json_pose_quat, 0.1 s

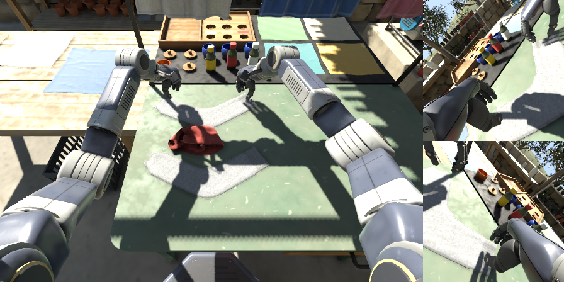R 714 -125 852, 0 0 -100, 87 50 0, 32, tips 15 23 125, 21 70 126, 4 71 125, -12 71 121, -27 73 109. L 698 144 871, 7 0 -100, -91 42 -6, 32, tips 15 -23 124, 21 -71 125, 4 -71 126, -12 -71 122, -28 -73 109. Base. Head 0 55. Camera 107 0 1400, 57 0 -82, 0 -100 0
{"right": {"position": [0.714, -0.125, 0.852], "rotation": [0.001, 0.500, 0.866, 0.001], "gripper": 0.032, "thumb": [0.015, 0.023, 0.125], "index": [0.021, 0.070, 0.126], "middle": [0.004, 0.071, 0.125], "ring": [-0.012, 0.071, 0.121], "little": [-0.027, 0.073, 0.109]}, "left": {"position": [0.698, 0.144, 0.871], "rotation": [0.028, -0.538, 0.842, -0.017], "gripper": 0.032, "thumb": [0.015, -0.023, 0.124], "index": [0.021, -0.071, 0.125], "middle": [0.004, -0.071, 0.126], "ring": [-0.012, -0.071, 0.122], "little": [-0.028, -0.073, 0.109]}, "base": [0.000, 0.000, 0.000], "head": [0.000, 0.958]}

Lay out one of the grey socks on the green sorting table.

{"right": {"thumb": [0.015, 0.024, 0.125], "index": [0.021, 0.070, 0.125]}, "left": {"position": [0.691, 0.147, 0.857], "rotation": [0.016, -0.539, 0.842, -0.010], "thumb": [0.014, -0.023, 0.124], "middle": [0.004, -0.070, 0.125]}}
